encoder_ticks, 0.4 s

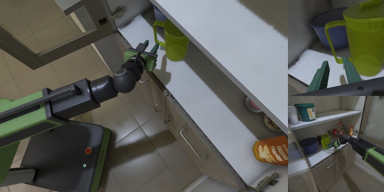R joints -30 93 55 -55 -68, 624 526 898, 16 87 -47, 98 -18 0, 34. Torso joints 518. Camera 730 113 1492, -16 30 -94, 98 17 -11
1709,93,2674,1421,1272,34,518

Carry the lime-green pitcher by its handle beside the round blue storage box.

1779,44,2697,1365,1227,89,518
